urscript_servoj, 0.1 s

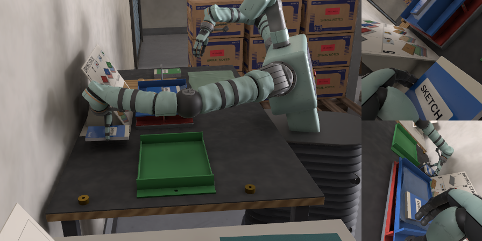R joints 94 98 -58 120 144 -66 -15, 466 -208 1018, 16 6 -99, 25 96 10, 27, tips 12 20 104, 18 59 105, 4 60 105. L joints 80 62 -44 44 141 -101 -40, 656 382 873, 1 0 -100, -38 93 0, 81, tips 13 13 102, 18 -95 101, 3 -95 101. Torso joints 138. Base. Camera 44 1509 1444, 27 -88 -39, -96 -28 -3
servoj([1.6481, 1.7084, -1.0041, 2.0977, 2.5171, -1.1556, -0.2615]) # right
rq_move(169) # right
set_thumb([0.012, 0.020, 0.104]) # right
set_index([0.018, 0.059, 0.105]) # right
set_middle([0.004, 0.060, 0.105]) # right
servoj([1.3978, 1.0837, -0.7652, 0.7630, 2.4531, -1.7649, -0.6988]) # left
rq_move(0) # left
set_thumb([0.013, 0.013, 0.102]) # left
set_index([0.018, -0.095, 0.101]) # left
set_middle([0.003, -0.095, 0.101]) # left
set_torso([0.138])
set_base([0.000, 0.000, 0.0000])

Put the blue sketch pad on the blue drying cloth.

rq_move(168) # right
set_thumb([0.012, 0.020, 0.105]) # right
servoj([1.4019, 1.1316, -0.7575, 0.8470, 2.4772, -1.7839, -0.6280]) # left
set_thumb([0.014, -0.006, 0.104]) # left
set_index([0.017, -0.081, 0.105]) # left
set_middle([0.003, -0.088, 0.103]) # left
set_base([0.000, 0.000, -0.0001])
